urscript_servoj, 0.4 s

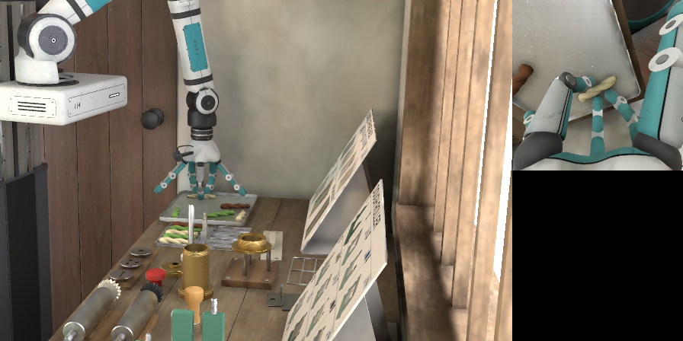R joints -46 46 122 1 12 -63, 341 291 841, 0 0 -100, -31 95 0, 24, tips 0 -20 147, 113 -37 129, 12 17 146, -12 16 147, -113 -37 129. Torso joints 794. Base. Camera 1112 -1691 1423, -29 93 -24, 95 30 2
servoj([-0.7979, 0.7966, 2.1319, 0.0185, 0.2139, -1.1010])
rq_move(216)
set_thumb([0.000, -0.020, 0.147])
set_index([0.113, -0.037, 0.129])
set_middle([0.012, 0.017, 0.146])
set_ring([-0.012, 0.016, 0.147])
set_little([-0.113, -0.037, 0.129])
set_torso([0.794])
set_base([0.000, 0.000, 0.0000])

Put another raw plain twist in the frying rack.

servoj([-0.7950, 0.7968, 2.1331, 0.0195, 0.2124, -1.1048])
rq_move(255)
set_thumb([0.000, -0.012, 0.147])
set_middle([0.008, 0.012, 0.147])
set_ring([-0.008, 0.010, 0.147])
